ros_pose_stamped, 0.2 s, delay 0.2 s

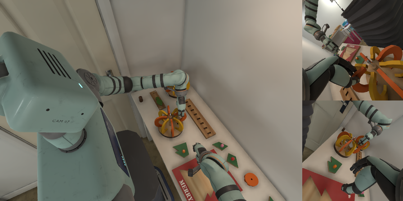R 358 -66 152, 0 0 -100, 34 94 0, 42, tips 13 12 105, 18 66 105, 3 67 105. L 408 177 144, 1 1 -100, 30 95 1, 4, tips 13 -31 104, 20 -48 105, 5 -47 106. Base. Camera 132 -233 936, 17 57 -80, 91 -41 -10
right_pose: {position: {x: 0.3581, y: -0.0662, z: 0.1519}, orientation: {x: -0.174, y: -0.985, z: 0.002, w: 0.001}}
right_gripper: {position: 0.0419}
right_thumb: {thumb_x: 0.0128, thumb_y: 0.0120, thumb_z: 0.1046}
right_index: {index_x: 0.0176, index_y: 0.0664, index_z: 0.1050}
right_middle: {middle_x: 0.0035, middle_y: 0.0667, middle_z: 0.1053}
left_pose: {position: {x: 0.4084, y: 0.1768, z: 0.1442}, orientation: {x: 0.154, y: 0.988, z: 0.003, w: 0.002}}
left_gripper: {position: 0.0044}
left_thumb: {thumb_x: 0.0128, thumb_y: -0.0307, thumb_z: 0.1041}
left_index: {index_x: 0.0202, index_y: -0.0480, index_z: 0.1053}
left_middle: {middle_x: 0.0053, middle_y: -0.0473, middle_z: 0.1056}
base: {forward: 0.0000, left: 0.0000, turn_left: 0.000}

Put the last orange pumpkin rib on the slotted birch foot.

right_pose: {position: {x: 0.3581, y: -0.0663, z: 0.1519}, orientation: {x: -0.174, y: -0.985, z: 0.002, w: 0.001}}
right_gripper: {position: 0.0420}
right_thumb: {thumb_x: 0.0130, thumb_y: 0.0123, thumb_z: 0.1045}
right_middle: {middle_x: 0.0035, middle_y: 0.0668, middle_z: 0.1053}
left_pose: {position: {x: 0.4064, y: 0.1716, z: 0.1408}, orientation: {x: 0.172, y: 0.985, z: 0.003, w: 0.001}}
left_gripper: {position: 0.0000}
left_thumb: {thumb_x: 0.0137, thumb_y: -0.0422, thumb_z: 0.1000}
left_index: {index_x: 0.0190, index_y: -0.0427, index_z: 0.1035}
left_middle: {middle_x: 0.0047, middle_y: -0.0409, middle_z: 0.1027}
base: {forward: 0.0001, left: 0.0000, turn_left: 0.000}
